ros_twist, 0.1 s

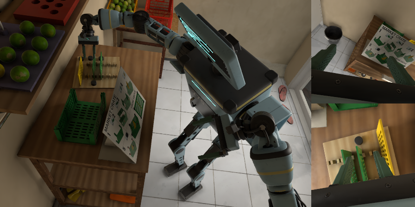R 438 -671 168, 23 42 -88, 89 -46 1, 44. L 366 209 444, 66 -45 -61, -42 -88 20, 110. Base. Camera 776 458 1145, -40 -50 -77, -85 52 10

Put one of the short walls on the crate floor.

right_twist: {linear: {x: -0.082, y: -0.086, z: 0.007}, angular: {x: -0.13, y: 0.06, z: 0.07}}
right_gripper: {position: 0.044}
left_twist: {linear: {x: 0.000, y: 0.000, z: 0.000}, angular: {x: 0.00, y: 0.00, z: 0.00}}
left_gripper: {position: 0.110}
cmd_vel: {linear: {x: 0.000, y: 0.000}, angular: {z: 0.00}}
